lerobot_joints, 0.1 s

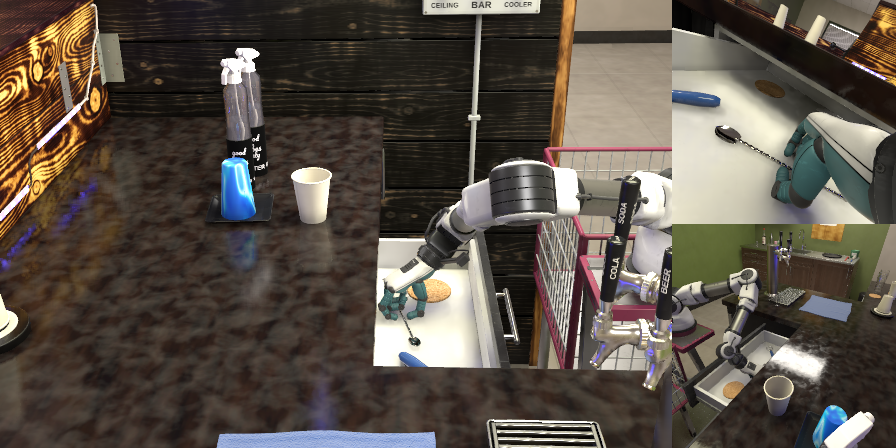R joints 53 71 -60 124 -48 -76 67, 268 -649 -3, 19 -5 -98, 26 -96 10, 9, tips 17 30 106, 18 64 108, 6 43 72, -10 40 63. Camera 1814 -665 1006, -89 -7 -45, -6 100 -3
{"j1.pos": 53.5, "j2.pos": 70.7, "j3.pos": -60.3, "j4.pos": 123.9, "j5.pos": -48.2, "j6.pos": -76.5, "j7.pos": 67.4, "grip.pos": 9, "thumb_x.pos": 17.4, "thumb_y.pos": 29.7, "thumb_z.pos": 106.3, "index_x.pos": 17.9, "index_y.pos": 64.1, "index_z.pos": 107.7, "middle_x.pos": 6.3, "middle_y.pos": 43.1, "middle_z.pos": 71.9, "ring_x.pos": -9.7, "ring_y.pos": 40.2, "ring_z.pos": 63.3}

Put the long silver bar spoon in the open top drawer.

{"j1.pos": 53.0, "j2.pos": 69.0, "j3.pos": -61.3, "j4.pos": 125.2, "j5.pos": -49.6, "j6.pos": -76.5, "j7.pos": 67.3, "grip.pos": 10, "thumb_x.pos": 16.9, "thumb_y.pos": 29.1, "thumb_z.pos": 106.4, "index_x.pos": 18.1, "index_y.pos": 64.3, "index_z.pos": 107.6, "middle_x.pos": 6.3, "middle_y.pos": 43.2, "middle_z.pos": 73.8, "ring_x.pos": -9.7, "ring_y.pos": 39.9, "ring_z.pos": 65.6}
